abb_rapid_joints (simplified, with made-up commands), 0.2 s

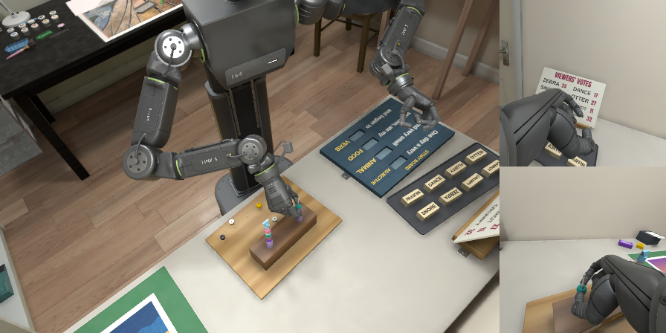R joints 43 42 -63 121 17 -73 105, 511 -81 117, 21 48 -85, 92 -40 0, 6, tips 14 25 90, 16 50 92, 5 38 53, -8 36 47, -18 35 43. L joints 62 79 -78 134 9 -54 146, 521 251 236, 62 -55 -56, -71 -70 -9, 12, tips 14 -22 90, 14 -57 92, 5 -36 62, -8 -34 56, -18 -33 50. Torso joints 719. Base. Camera 942 -312 906, -61 17 -77, 42 90 -13
T_ROB_R: MoveAbsJ [42.6,41.9,-62.9,120.8,17.3,-73.2,104.7], v10, fine, tool0;
T_ROB_R: g_MoveTo 5.6;
T_ROB_R: Set_thumb [14.5,25.5,90.3];
T_ROB_R: Set_index [16.1,49.6,92.0];
T_ROB_R: Set_middle [5.4,37.7,53.1];
T_ROB_R: Set_ring [-8.2,36.1,47.0];
T_ROB_R: Set_little [-18.4,34.9,43.2];
T_ROB_L: MoveAbsJ [61.9,78.5,-78.0,133.5,8.5,-54.3,145.9], v10, fine, tool0;
T_ROB_L: g_MoveTo 12.0;
T_ROB_L: Set_thumb [14.2,-21.9,90.4];
T_ROB_L: Set_index [14.2,-56.6,91.9];
T_ROB_L: Set_middle [5.4,-36.4,62.1];
T_ROB_L: Set_ring [-8.3,-33.7,55.5];
T_ROB_L: Set_little [-17.5,-33.3,50.1];
Set_torso [719.3];
Set_base [0.0,0.0,0.0];

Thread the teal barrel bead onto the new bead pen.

T_ROB_R: MoveAbsJ [42.1,45.5,-61.4,124.6,18.9,-75.3,105.4], v80, fine, tool0;
T_ROB_R: g_MoveTo 8.1;
T_ROB_R: Set_thumb [14.5,23.9,90.5];
T_ROB_R: Set_index [16.1,51.6,92.0];
T_ROB_R: Set_middle [5.4,37.3,53.7];
T_ROB_R: Set_ring [-8.3,36.3,46.9];
T_ROB_R: Set_little [-17.8,34.1,43.8];
T_ROB_L: MoveAbsJ [61.9,78.6,-78.0,133.6,8.5,-54.3,145.9], v10, fine, tool0;
T_ROB_L: Set_thumb [13.9,-21.5,90.5];
T_ROB_L: Set_index [14.2,-56.5,91.8];
T_ROB_L: Set_middle [5.4,-36.4,62.3];
T_ROB_L: Set_ring [-8.3,-33.6,55.4];
T_ROB_L: Set_little [-17.5,-32.8,50.4];
